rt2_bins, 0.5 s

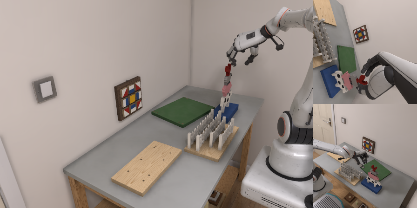R 406 -330 1123, 28 -48 -83, 89 45 4, 41, tips 21 36 176, 34 97 178, 9 97 178, -14 57 94, -30 55 85. Base. Camera -3 897 1453, 57 -71 -41, -79 -61 -4

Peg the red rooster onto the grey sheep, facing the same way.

1 128 128 128 128 128 128 180 128 128 128 128 128 128 128 128 128 128 128 128 128 128 128 128 128 128
